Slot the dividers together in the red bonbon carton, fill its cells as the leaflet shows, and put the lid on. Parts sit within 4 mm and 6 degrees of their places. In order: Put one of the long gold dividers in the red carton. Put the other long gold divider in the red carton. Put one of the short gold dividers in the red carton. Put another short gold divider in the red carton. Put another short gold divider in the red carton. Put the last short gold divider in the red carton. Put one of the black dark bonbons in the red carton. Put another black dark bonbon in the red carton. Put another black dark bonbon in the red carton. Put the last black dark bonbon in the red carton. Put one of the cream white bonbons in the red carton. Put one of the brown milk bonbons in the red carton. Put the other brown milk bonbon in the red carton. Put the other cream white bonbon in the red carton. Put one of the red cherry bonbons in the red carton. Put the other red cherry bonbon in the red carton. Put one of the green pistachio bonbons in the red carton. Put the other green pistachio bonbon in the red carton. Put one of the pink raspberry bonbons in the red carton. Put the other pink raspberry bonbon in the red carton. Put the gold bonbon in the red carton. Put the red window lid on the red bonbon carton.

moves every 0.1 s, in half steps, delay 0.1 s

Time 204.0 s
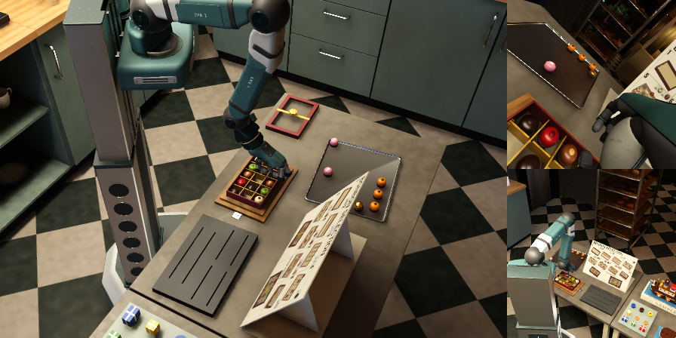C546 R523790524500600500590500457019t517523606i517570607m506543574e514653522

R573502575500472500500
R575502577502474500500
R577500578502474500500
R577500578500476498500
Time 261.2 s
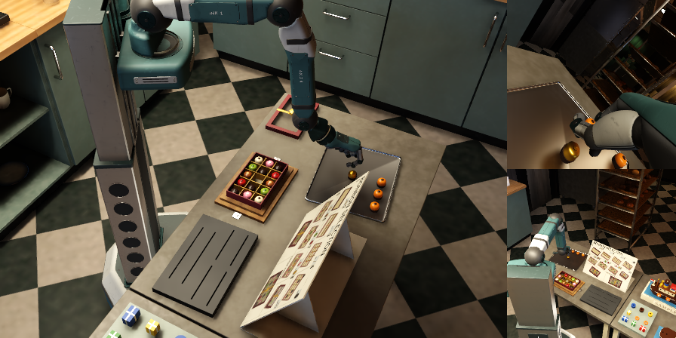C546 R584792539519598497597480483000t548561608i520538568m505542612e524662546

R512488501505500529500
R508490501504500520500
R504494500501500512500
hold
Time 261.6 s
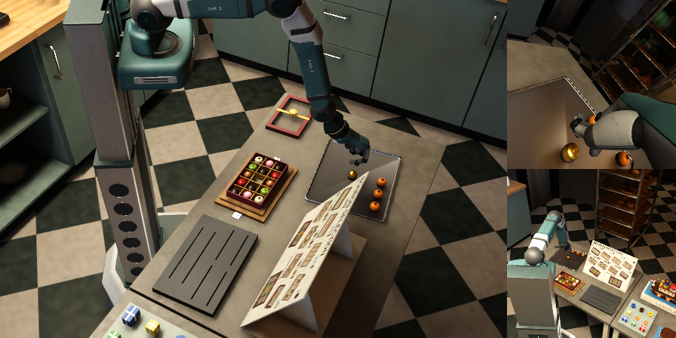C546 R586790540501600500599499483000t548561608i520538568m505542612e523656546

R500500500500500500500
hold
Rt495490502i501504513m502496487
Rt479463508i499526539m501501464
Rt479451516i497538552m501501468
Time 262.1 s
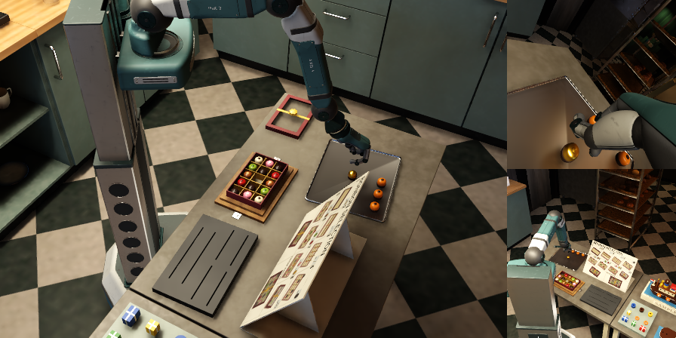C546 R586790540500600500599500483000t547559608i521538571m506541609e523656546

Rt480444514i496555542
Rt485456506i495549517
Rt489475500m499502497
Rt492490498
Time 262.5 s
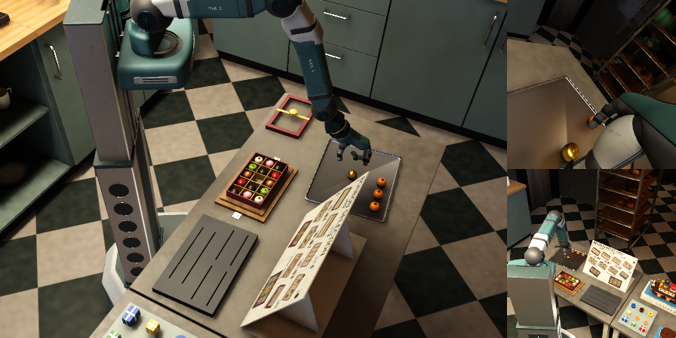C546 R586790540500600500599500483053t523500626i517593626m507542577e523656546

Rt496496499i499504499
Rm500500499
hold
R500502500t500505501i500495501
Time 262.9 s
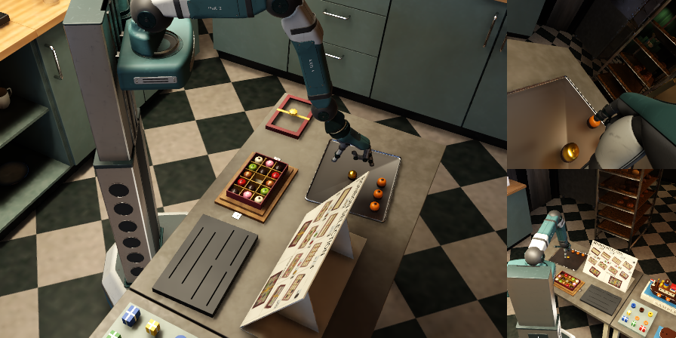C546 R586790540500600500599500483070t515489623i515605624m506544575e523656546

R504518496t500511501i500487501
R507532491t500514501i500487501
R505526492t500512498i500491499
Rt500510492i500491489
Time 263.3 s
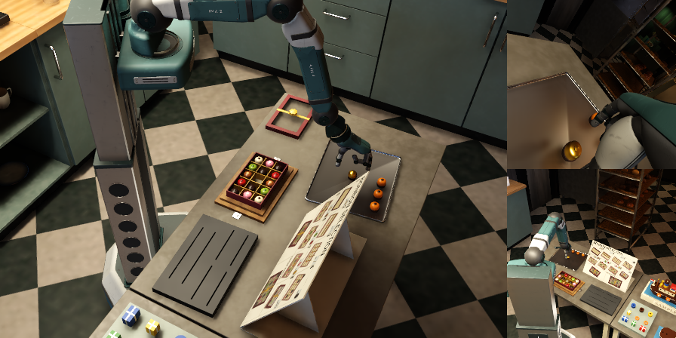C546 R587794538500600500599500483051t515501625i515591626m506543574e523660546

Rt500512484i500489483
Rt500510485i501490484
Rt501511489i502491491
Rt500503497i500501500
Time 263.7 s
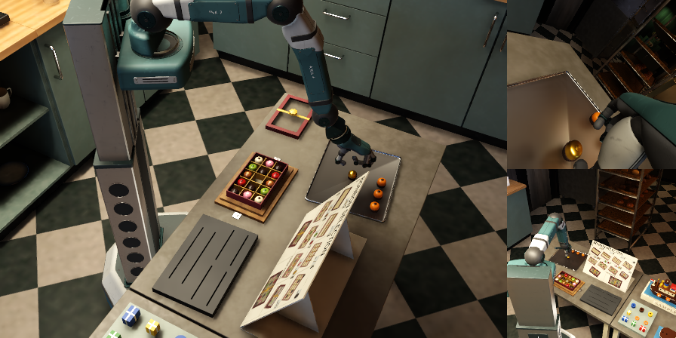C546 R587794538500600500599500483030t516515609i516578609m506543574e524661546

Rt501508498i501494498m500500498
Rt500505499i500495499m501500500
Rt500506498i501492497m500500499
Rt500501499i500498500m500500501
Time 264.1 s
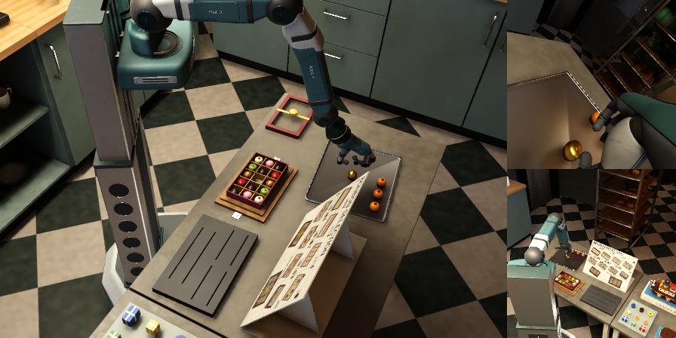C546 R587794538500600500599500483020t516522607i517571607m506543573e524661546

Rt500500499i500496499m499500500
Rt501505499i501493498m500500497
Rt501500501i500501501m500500501
Rt500499501
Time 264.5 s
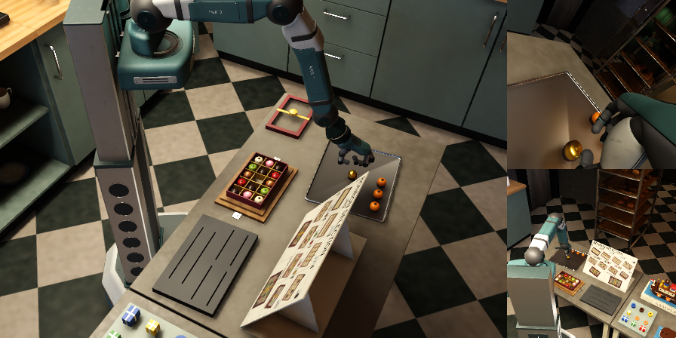C546 R587794538500600500599500483016t516524606i517567606m506543573e524661546

hold
hold
R500514500
R500530500
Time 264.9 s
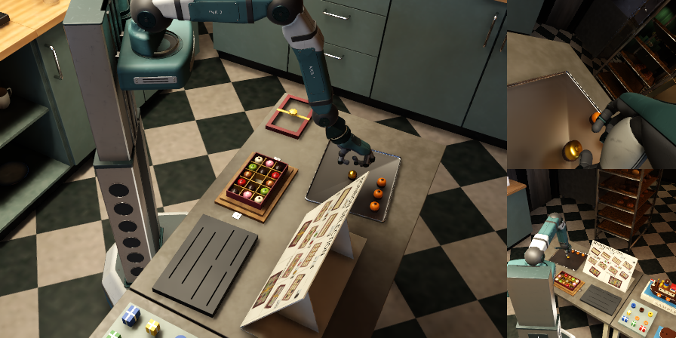C546 R587795538500600500599500483018t517523607i517570608m506543575e524661546

R500536500
R500534500
R498532500
R500526500
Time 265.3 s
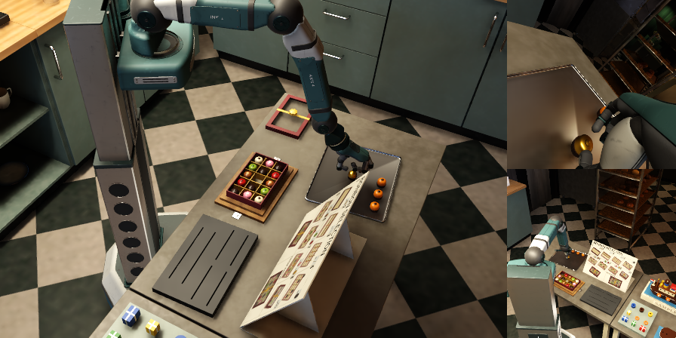C546 R587802538500600500599500483018t517523607i517570608m506543575e524667546

R500516500
hold
hold
hold
Rt501511500i501490500
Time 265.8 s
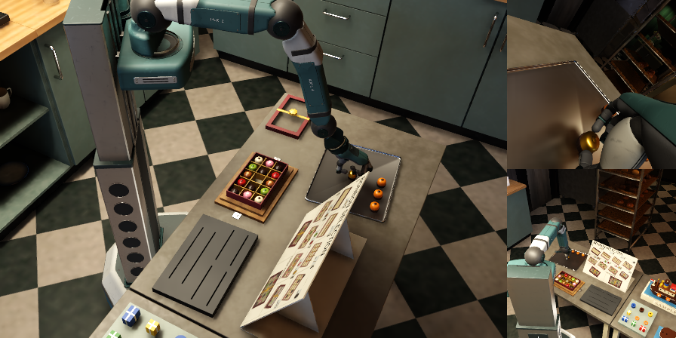C546 R587805538500600500599500483018t517523607i517570608m506543575e524671546

Rt500502499i500497499m500500499
Rt501503500i501496500m500501500
Rt500498499i500498499
Rt500500499i500497499m500500498
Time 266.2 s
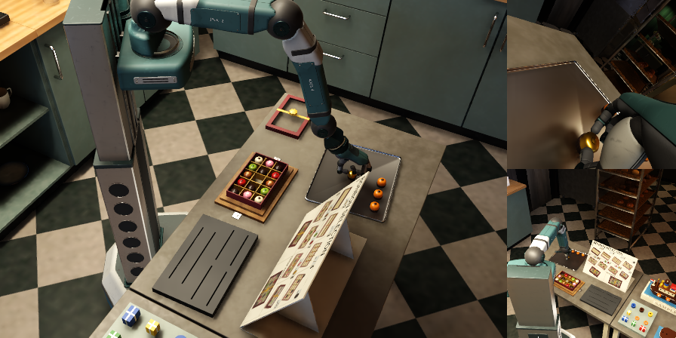C546 R587805538500600500599500483013t517527606i517566608m506543574e524671546

Rm500500497
Rm500500497
Rt500502500i500498500m500500497
Rm500500497
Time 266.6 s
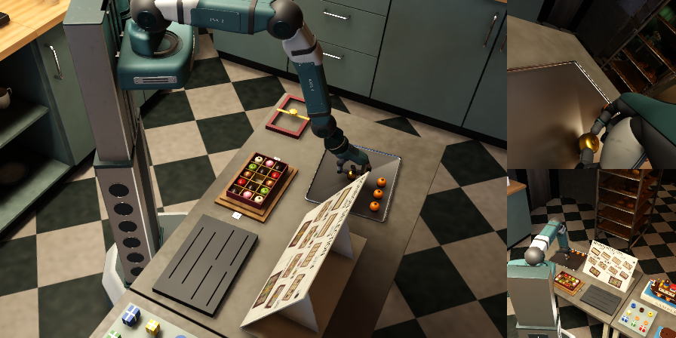C546 R587805538500600500599500483013t517526606i518565608m506544571e524671546

hold
R500492500
R500476500
R496450500
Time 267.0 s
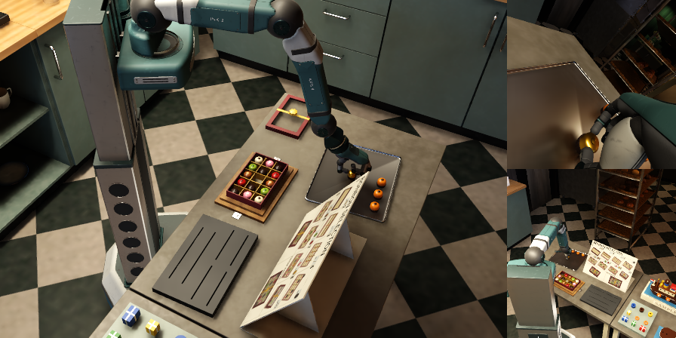C546 R587804538500600500599500483012t517527606i517565608m506544569e524670546

R488424497500502500500
R462430494
R427458491500504500500
R403484489500508502500
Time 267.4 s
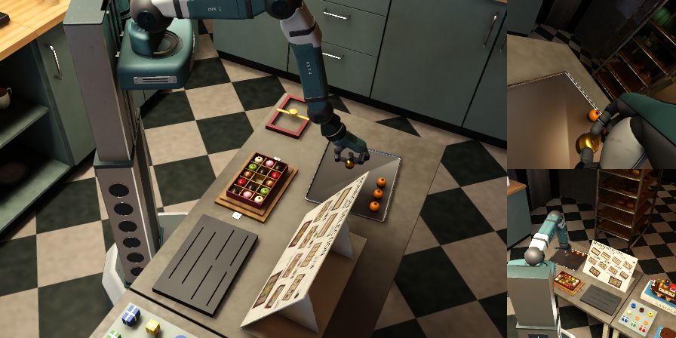C546 R581790538501600500598499482012t517527606i517565608m506544569e523657545

R393496486502508502500t500502499i501495498m500500499
R391498486500508502500
R393498486500510500500m500500498
R393500486500510500500
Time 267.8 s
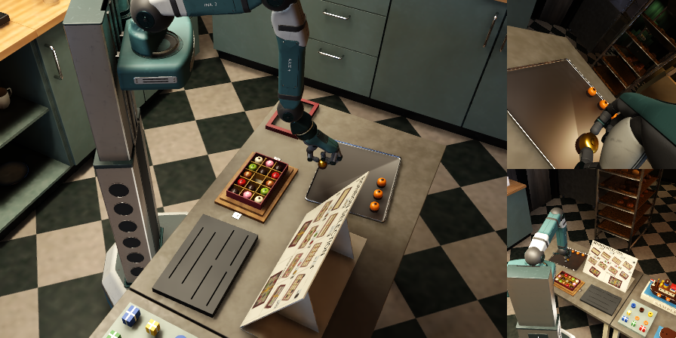C546 R558789535500600500597500476012t517527607i518565608m506544568e520649541

R393500486500510502500
R391500486500512502500
R391498486500514500500
R393500486500516500500
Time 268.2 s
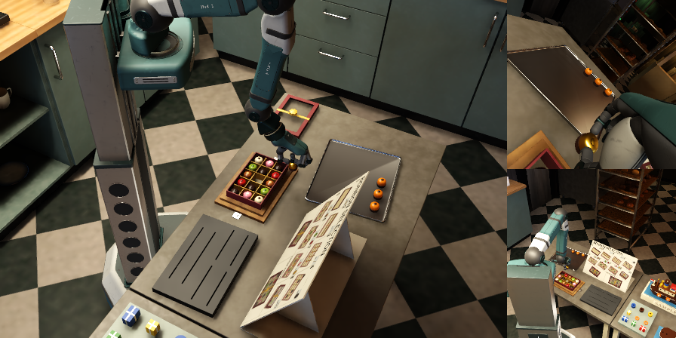C546 R535788532500600500595500468012t517527607i518565608m506544567e518648535

R395502486500516502500
R409508487500514502500
R433512490500512500500
R461520492500508500500
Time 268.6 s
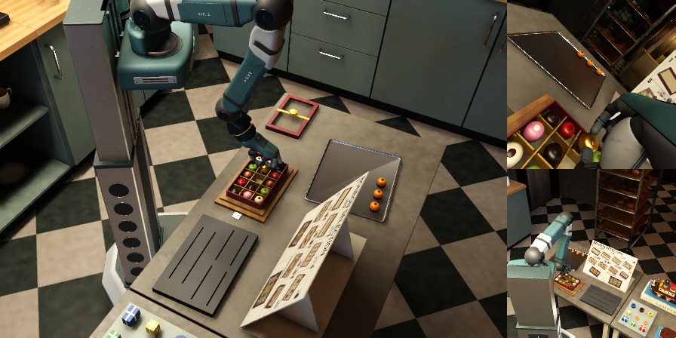C546 R515789530500600500590500457012t517527607i518565608m506544567e516653526

R484526495
R496530498
R498532500
R500528500
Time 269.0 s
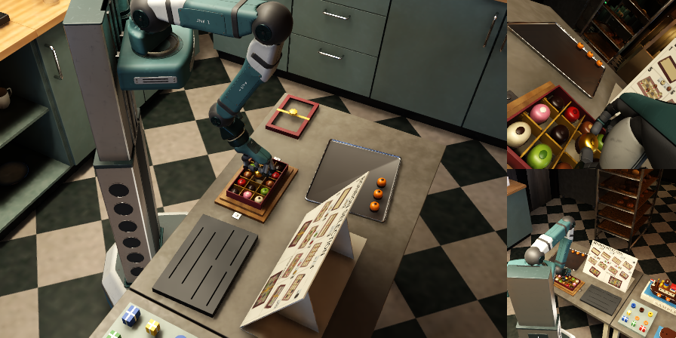C546 R511794529500600500589500455012t517527607i518565608m506544567e516661522

R502522502
R504514502500498500500
hold
R500502500
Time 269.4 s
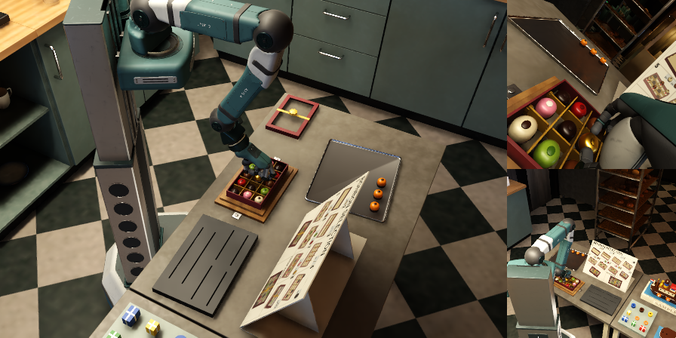C546 R512799529500600500590500456012t517527607i518565608m506544567e517666523

hold
hold
Rt500501499i500498499
Rt500501500i500499500
Rt500498500i500502500
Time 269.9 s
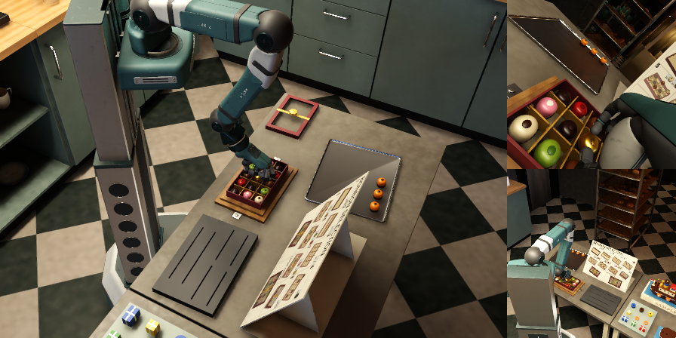C546 R512799529500600500590500456012t517527607i518565608m506544567e517666523

Rt500495502i500505500
Rt499494500
Rt499497499i499505499m500500503
Rm500500504
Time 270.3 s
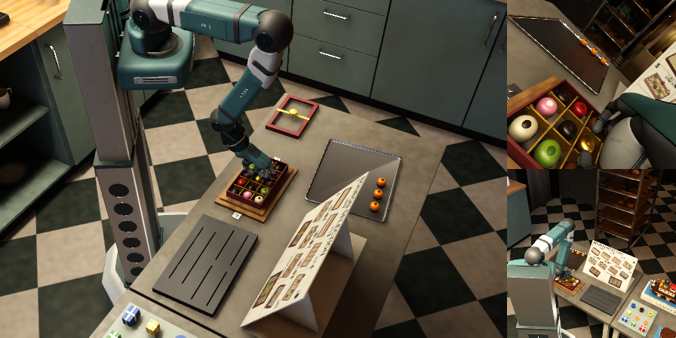C546 R512799529500600500590500456019t517522608i517569608m506544567e517666523

Rm500500504
R500492500t500501500i500499500m500500504
R500478500i500499500m500500503
R499466494501500506500m500500503
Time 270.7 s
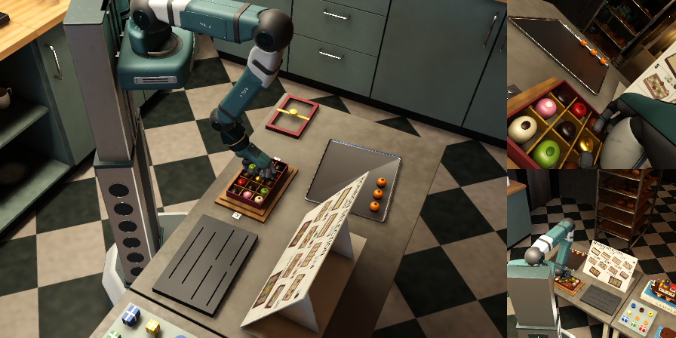C546 R512799529500600500590500456020t516522606i517571607m506544571e517665523

R494456481505502514500
R489458467508504523500
R486468458509504529500
R484476454513504531500
